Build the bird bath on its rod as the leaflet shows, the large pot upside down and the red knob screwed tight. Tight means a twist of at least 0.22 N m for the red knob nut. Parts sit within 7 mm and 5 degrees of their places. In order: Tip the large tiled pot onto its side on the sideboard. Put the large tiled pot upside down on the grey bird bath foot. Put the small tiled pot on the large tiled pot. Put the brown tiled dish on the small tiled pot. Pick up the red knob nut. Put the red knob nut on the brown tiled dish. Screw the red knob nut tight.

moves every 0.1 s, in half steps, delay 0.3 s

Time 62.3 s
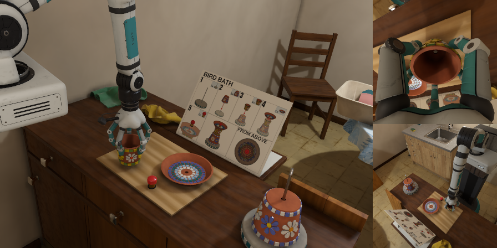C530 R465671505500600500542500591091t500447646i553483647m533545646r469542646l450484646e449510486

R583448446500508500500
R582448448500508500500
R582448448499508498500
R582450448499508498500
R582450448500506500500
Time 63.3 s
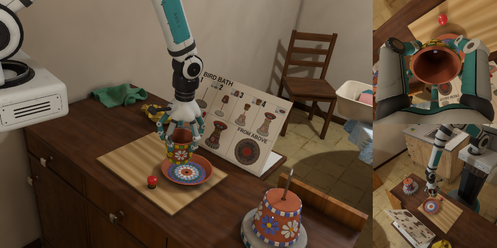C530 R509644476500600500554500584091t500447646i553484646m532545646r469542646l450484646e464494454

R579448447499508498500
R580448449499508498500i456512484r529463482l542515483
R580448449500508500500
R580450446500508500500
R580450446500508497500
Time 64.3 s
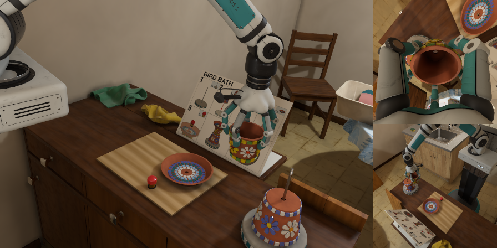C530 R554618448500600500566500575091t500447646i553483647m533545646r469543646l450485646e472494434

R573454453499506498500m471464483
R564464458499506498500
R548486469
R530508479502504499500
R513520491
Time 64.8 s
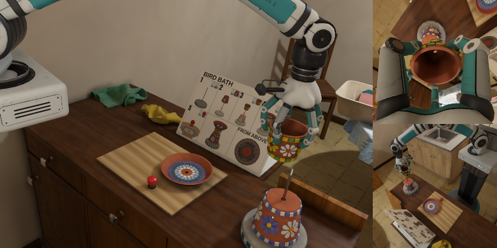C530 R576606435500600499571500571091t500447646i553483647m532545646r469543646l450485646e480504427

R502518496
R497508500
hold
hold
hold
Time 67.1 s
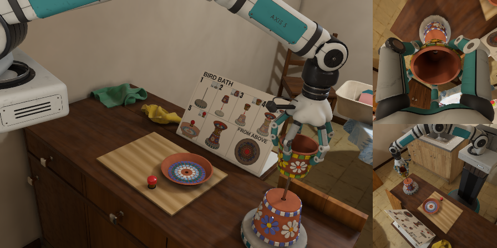C530 R581615430500600500573500569092t500447646i553484647m532545646r469543646l450484646e486515425

hold
hold
R497514500
R497536500
R497554500
R498560501
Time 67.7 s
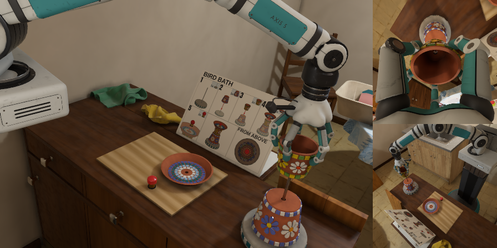C530 R581615430500600500573500569092t500447646i553484647m532545646r469543646l450484646e486515425

R496564501
R497560500
R497550500i456512484l542515483
R497536500
R497522500
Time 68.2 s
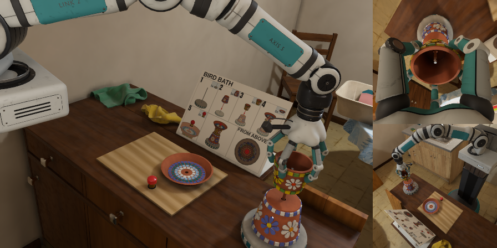C530 R581631430500600500573500569092t500447646i553484647m532545646r469543646l450484646e489523425

R497514500
hold
hold
hold
Rt500516496i476507495m484480494r516480494l523508494
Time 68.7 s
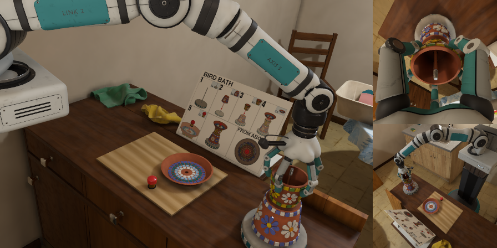C530 R581641430500600500573500569091t500447646i553484646m532545646r469543646l450485646e491530425

R497494500t500501500i500500501m500500501r500500501l500500501
Rt500499500i501500500m500501500
R497492500r500501500l499500500
R496480501t500500499m500500499
R496462501t500499500i500499500r500500499l500500499
R497434500t500496500i503498500m502503500r498503499l497499499
R497412500t500492500i507497499m505506500r495506499l492497499
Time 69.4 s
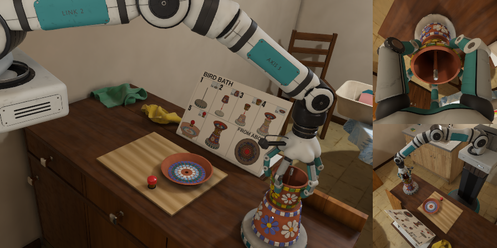C530 R581641430500600500573500569097t500445646i556483647m534547647r467545647l448484647e491530425

R494398502500498500500t500488500i510496499m507509500r493510499l488495499
R488398508500496500500t500488500i511496500m507509500r493510500l488495500
R480416517498490501500t500490500i510496500m506508500r494509500l490496500
R471442528498484501500t500491500i509497500m506507500r495508501l491497501
R460480540501476502500t500490500i509497500m506508500r494508500l491497500
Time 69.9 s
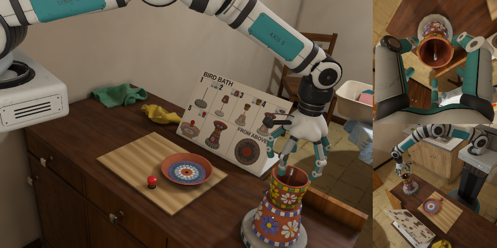C530 R581623431501600500572499569113t500436646i562480646m538554647r462551646l440481646e487518425

R450510549501470502500t500490500i510497500m507509500r494509500l490497500
R441540554500466500500t500490500i511497500m507509500r494509500l490497500
R439558558500464500500t500491500i510497498m506508498r493509499l489496499
R439568558500464500500t500490497i510497496m506508496r494508497l490497497
R441566557500464500500t500490495i510496494m506508494r494508495l490497495
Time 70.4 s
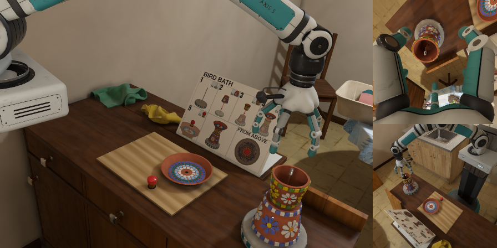C530 R574611438500600500561500579143t500421646i576475647m547565647r454564647l426476647e481506429

R439566558500464500500t500487493i511496493m507509493r494509494l489497494
R439566558500464500500t500488493i511496492m507510492r493510493l489496493
R439566558500464500500t500489492i512496492m507510492r493510492l489496492
R439568558500464500500t500490492i512496492m507510492r492510492l488496492
R439568558501464502500t500489491i512496492m507510492r492510492l487496492
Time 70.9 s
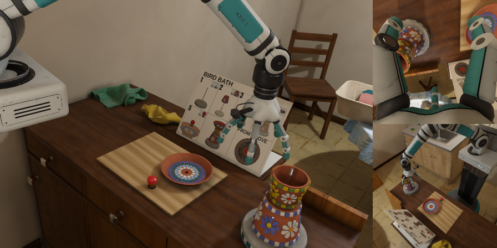C530 R559628453500600500531500595158t500405643i592470642m557578642r444577643l410471643e478504437

R441566557501462502500t500491492r494508493l490497493
R441566557500462500500
R441566557502464499500t500498498l498499498
R438568557500464500500m501501499
R441568557500464500500
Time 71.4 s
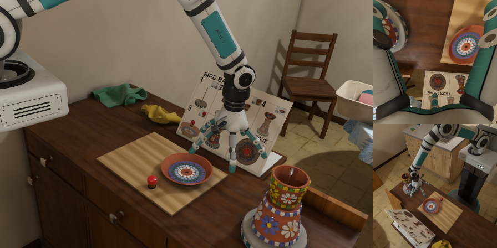C530 R541649471500600500493500600158t500385629i611464630m568594630r432593631l390464631e478509448

R441566557502464499500
R442564555503466500500
R448558547501470502500
R458548540500474500500
R471532528502482499500
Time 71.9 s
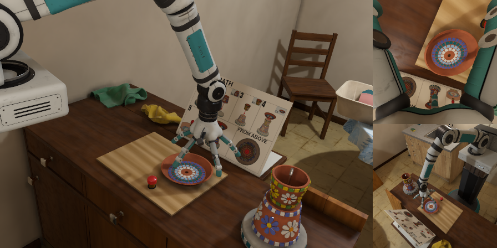C530 R526668488500600499459501591158t500383627i612463629m569595629r431594630l388463629e477519461

R482518516502490499500
R491508505
R497502500501498502500
R499498498
R500498497500500500500
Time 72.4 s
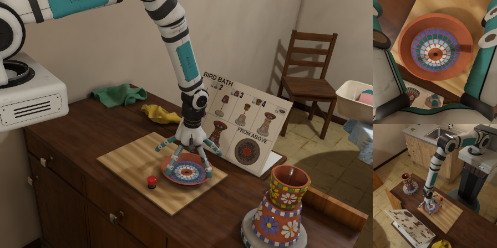C530 R516679497500600500442500581158t500383627i612463629m569596629r431594630l388463629e475527469

hold
R499498498
hold
hold
R500498497
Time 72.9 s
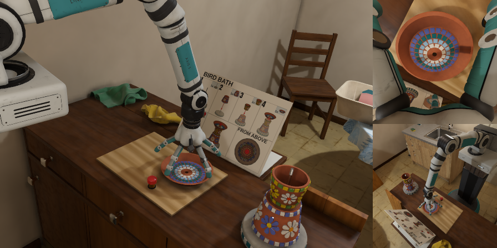C530 R515680498500600500441500581158t500383627i612463629m569596629r431594630l388463629e475528469

R502498496
hold
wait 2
R500512500t500504503i496501503m498497503r502497503l504501503
R502528499t500505505i495502504m496495504r504495504l506502504
R500540497t500505504i495502503
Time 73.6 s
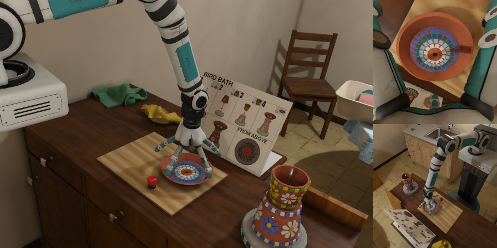C530 R516680498500600500441500581158t500383627i612463629m569596629r431594630l388463629e475528469

R500542497t500505504i496502502m497496502r503496502l505502503
R499536498t500506505i496501502m497496503r503496502l505502503
R499526498i495501503m497496503r503496503l505502503
R499512498t500505504i495501504m497496504r503496504l505502503
Rt500505504i495502503m497496503l504501503
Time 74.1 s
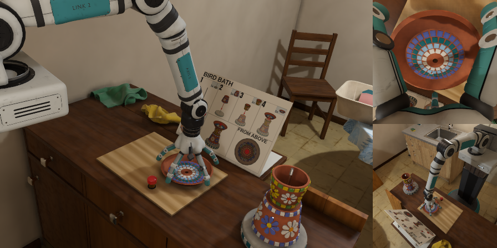C530 R516689498500600500441500581158t500390633i606466633m565589633r436588634l395466633e476535470

Rt500505504m497496504r502496504l504501504
Rt500505504i495502504m499499501r500499500l504501503
Rt500501500i501500500l505502504
Rt500505502i495501502m495494504r505493504l506502503
Rt500512505i484505507m488484509r512483509l516505507
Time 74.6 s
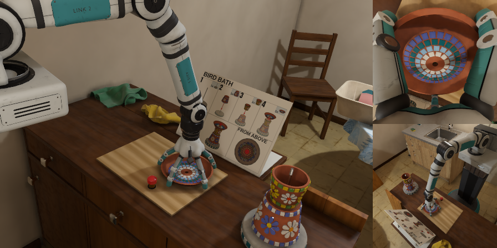C530 R516691498500600500441500581158t500397639i600468637m562585637r438585637l400468637e477538471

Rt500520508i473509511m482474512r519475512l527509510
Rt500520508i472509510m481473511r519474511l528509510
Ri473509510
Rm482475510
hold
Rr519476510
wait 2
R500490497
R500476497
R500454500
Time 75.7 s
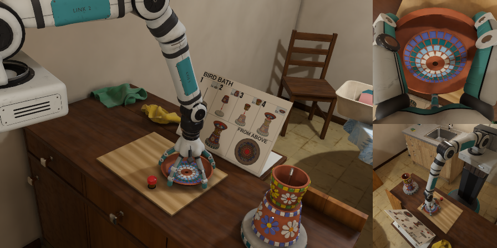C530 R516691498500600500441500581158t500400640i596468638m560582638r441581639l405469640e477538471

R499434498
R502412499
R503398495
R511392488500498500500
R517396480
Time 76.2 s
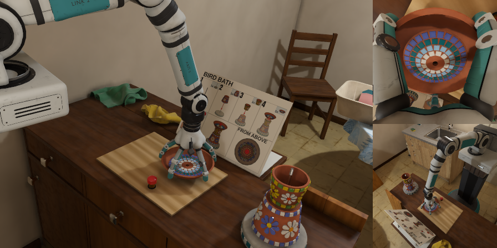C530 R516681498500600500441500581158t500400640i596468638m560582638r441581639l405469640e476530470

R528402468500498500500
R540410457500496500500t501520507l526507509
R552422447501494502500
R558434439500494503500
R564444434498494501500
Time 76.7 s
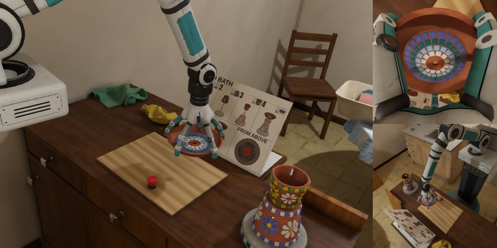C530 R520656494501600500440500580158t500400640i596468638m560582638r441581639l405469640e471509463

R566452432499492498500
R566456430499492498500
R566456430500492500500
R566454430500492500500
R566456430500494500500
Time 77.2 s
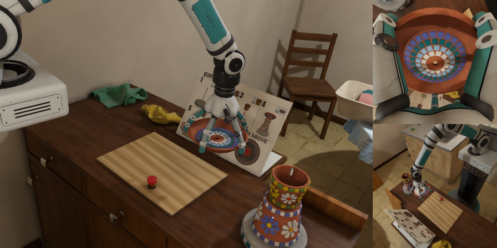C530 R538639476500600500434500575158t500401640i596468638m560582638r441581639l405469640e473502450

R566456430499494498500
R566456430499492498500
R567456431500492500500t501520508i474510510m482475511l524508509
R567456431500494500500
R564456431499494498500
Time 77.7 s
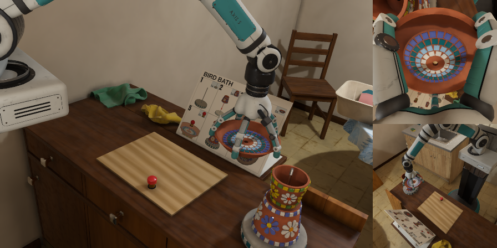C530 R556628457500600500429500570158t500401640i596468638m560582638r441581639l405469640e477502439

R563458432499492498500
R557472440500494500500
R548490448500496500500
R532518464499496498500
R519536479
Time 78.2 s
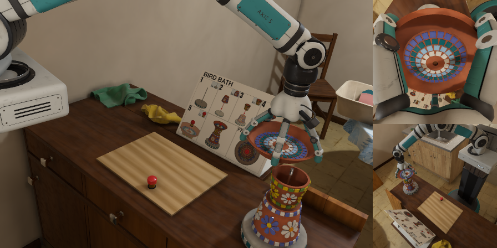C530 R575617438500600500424500565158t500401640i597469638m560582638r441581639l405469640e482509429

R506536492
R500522497
R497508500
R496500501502500499500
R496494501t501520508i474509510m482474511l523507509
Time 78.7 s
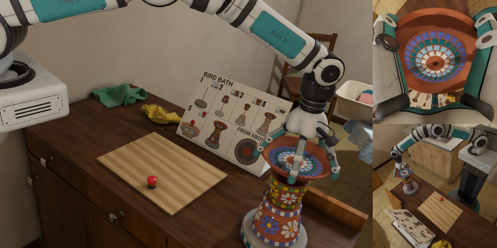C530 R582624431500600500423500563158t500401640i597469638m560582638r441581639l405469640e488520425

Rt501520508
Rt501520508
R496500501t501520508
R496504501t501520508
R496506501497498500500t501520508m482473511
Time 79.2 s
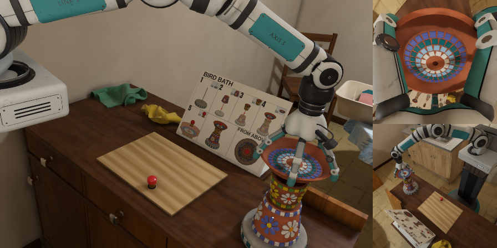C530 R581625431500600501423500563158t500400640i597469638m560582638r441581639l405469640e488521425

R496504501t501520508
R496504501500500500500t501520508
R496504501t501520508
R497504500t502521508
R497504500t502521508
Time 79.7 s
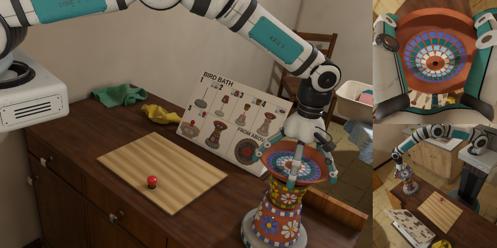C530 R581628431500600499422500563158t500400640i596469638m560582638r441581639l405469640e488522426

R497506500t502521508
R497506500t502521508
R496504501t502521508
R496504501t502521508
R496504501t502521508l522506509
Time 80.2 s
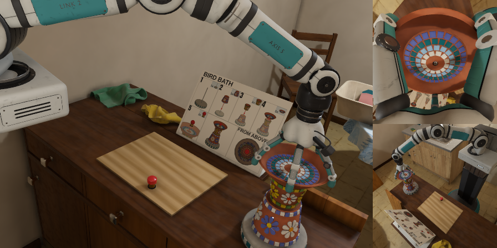C530 R581631431500600500422500563158t500400640i596469638m560582638r441581639l405469640e489524426

R497504500t502521508
R497504500t502521508
R496506498t502521508
Rt502521508
R497494500t502521508
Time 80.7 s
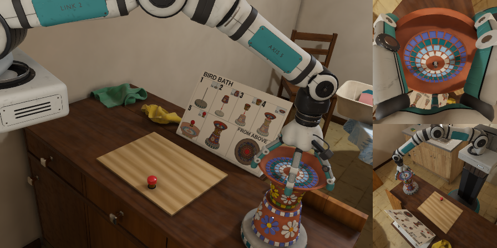C530 R581633431500600500422500563158t500400640i596469638m560582639r441581639l405469640e490525426

Rt502521508r520477510l522506508
Rt502521508
Rt502521508
Rt502521508r519476510
Rt502521508
R496498501t501514506i482507508m487482509r513484509l515504507
R496496501t500504502i495502503m496495503r504495503l504501502
Rt500499500i501500500m501500500r500501500l499500500
Rm501500500
R497490500t500500499i500500499m500500499r501500500l500500499
R496472498t500500499r500500499l500500499
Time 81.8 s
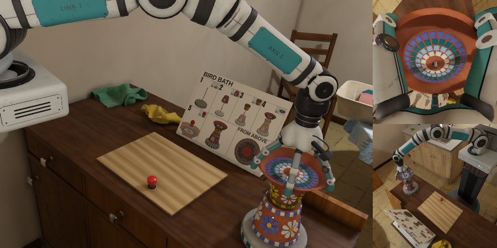C530 R581634431500600500422500563158t500399640i598468638m560583638r440582639l404468639e490526426

R496456498t500497497i503499498m501502498r498502497l497499497
R496452501t500491493i509497495m505507495r495507495l492497495
R496460501t500488491i512496493m508511493r492510493l488496493
R497476500i510497494m506508495
Rt500495496i505499497
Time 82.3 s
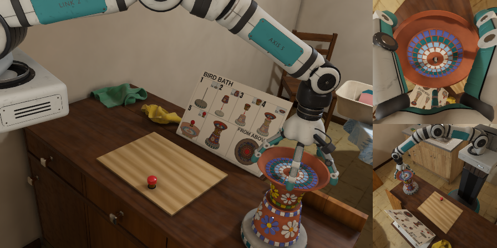C530 R581629431500600500422500563158t500397638i599468637m561584637r440584637l402468637e489523425

R497498500i501500500
Rl499500499
hold
Ri499500500
R496496501
hold
R496498501
hold
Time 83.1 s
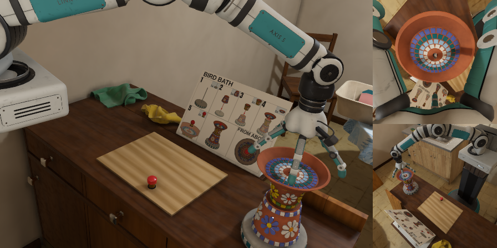C530 R581624431500600500422500563158t500385629i611464630m569594630r432593631l391464631e488520425

hold
R496494501i499500500m501501498l501500500
R493482501t500504503i496501502m498498501r502497502l504502502
R490468504500498500500t500507507i493502505m496495504r505494505l507502505
R477464510500494500500t500510509i491503506m494493506r506491507l508503506
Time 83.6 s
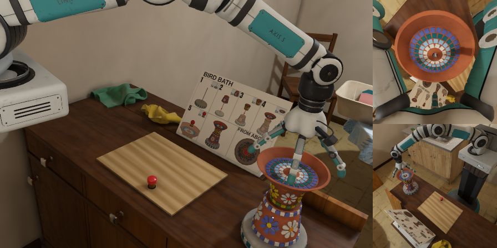C530 R581624431500600500422500563158t500385629i609465631m569594630r432593631l391464631e488520426

R459472517500490500500t500511509i490504508m494491507r507491508l510503508
R437488528500482500500t500511508i491503507m493491508r506492507l509503507
R421504537500478500500t500511507i491503506m494492506r506492506l510503506
R409512542500476500500t500511507i490503506m494492506r506492506l510503506
R406514544500474500500t500511504i489504505m494492506r506491506l511504505
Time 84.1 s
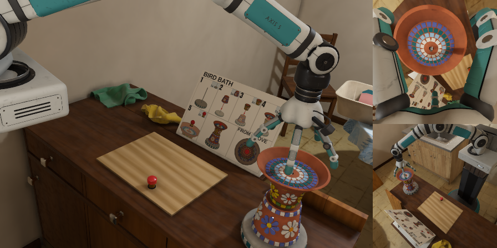C530 R576618433500600500420500560158t500395638i599468638m563587636r438585637l401468638e484511426

R405514543500474500500t500509502i488504503m494491505r507491504l511504503
R405512543500474500500t500507500i489503501m493491503r507491502l511504501
R405512543501472502500t500503500i491503500m494491501r507491500l509503500
R405514543501472502500t500502500i492503500m494492501r506492500l509503500
R405514543500474500500t500503500i491503500m495493500r506492500l509503500
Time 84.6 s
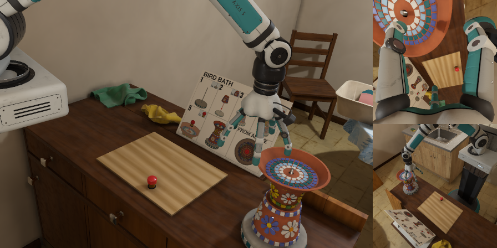C530 R553621445501600500408501540158t500413647i584473646m554575645r447573646l416473646e473495432

R405514543500474500500t500506500i490503500m494492500r506491500l510503500
R405514543501474502500t500508500i489503500m494491500r506491500l511503500
R405514543501474502500t500510500i489503500m493491500r507491500l511503500
R408514543500474500500t500510500i489503500m493491500r507491500l511504500
R408516543500474500500t500509500i489504500m493491500r507491500l511504500
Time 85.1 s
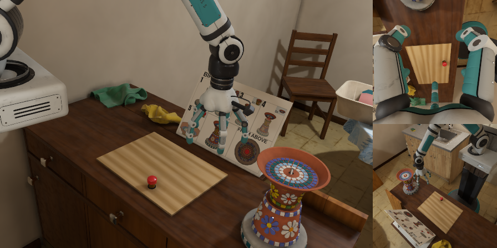C530 R528625457501600500401501515137t500419647i569478646m545561647r457559647l431478647e463486438

R406522542500474503500t500509500i489504500m493491500r507490500l511504500
R409530539501476502500t500509500i489504500m493491500r507490500l511503500
R421548534501478502500t500510500i489504500m493490500r507490500l511503500
R433566529501480502500t500510500i489504500m493490500r507490500l511503500
R450582522501486502500t500509500i496501500m493490500r503496500l505502500
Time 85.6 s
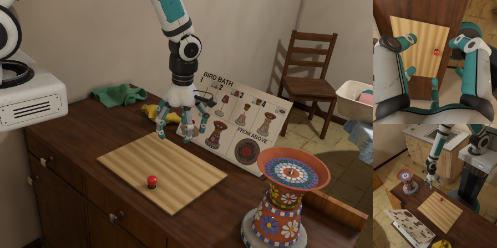C530 R502630469501600499400501490104t500434647i553483646m535548647r467545647l448483647e454481445

R466592513500492500500t500510500i496501500m497496500r503496500l505502500
R484598506500496500500t500510500i497501500m497496500
R493598501t500511500
R497586497t500505499i492502499m494492498r505493498l508503498
R499570496t500501500i499500500m500499500r500499500l501500500
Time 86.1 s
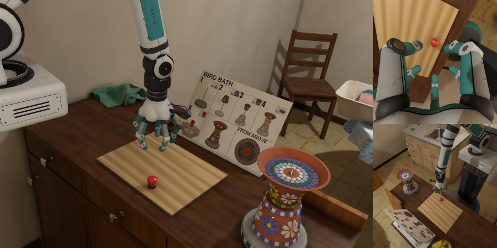C530 R486649477500600499403500475075t500449647i541487646m525535647r475535647l460487647e459491458

R499546496502500499500t500501500m500499500r500499500
R499526498t500502500m502503501r498503501l496499501
R499510498
hold
hold
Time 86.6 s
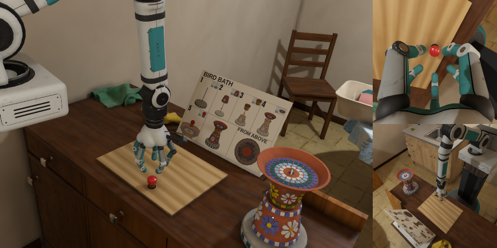C530 R486670477500600499403500474062t500458647i536488646m522530646r478530646l465489646e469508465

hold
hold
R503500497
hold
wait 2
R499514496t500503500i497501500m498497500r502497500l504501500
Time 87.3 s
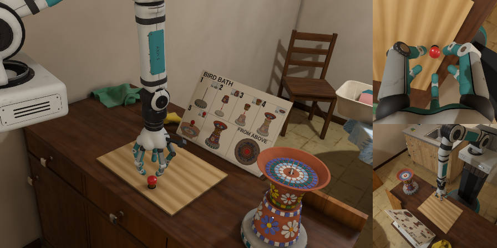C530 R486672477500600500403500474064t500460646i538488646m523532647r477532647l462488647e469510466

R499532496t500507500i494502500m496494500r504494500l507502500
R499544498t500509500i491503500m494492500r506491500l510503500
R500548500t500511500i490504500m493491500r507490500l511503500
R499544498t500511500i489504500m493490500r507490500l511503500
R500532497t500511500i489504500m493490500r507490500l511504500
